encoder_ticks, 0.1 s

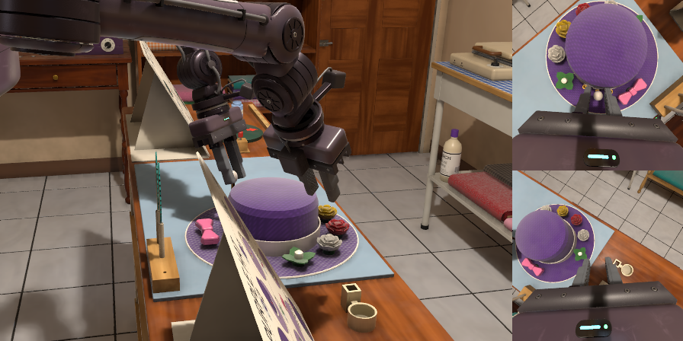R joints 92 31 -104 83 -48 3 -88, 608 -51 182, 31 39 -87, 79 -61 0, 28. L joints 98 57 -123 115 -44 -15 -70, 466 195 104, 32 -19 -93, -52 -86 0, 25. Torso joints 775. Base. Camera 517 -929 546, -1 93 -36, 100 2 2
3100,2406,867,2998,1502,2083,1045,28,3161,2700,648,3357,1552,1875,1250,25,775,0,0,2048

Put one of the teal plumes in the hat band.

3100,2406,867,2998,1502,2083,1045,28,3161,2700,648,3357,1552,1876,1250,31,775,0,0,2048
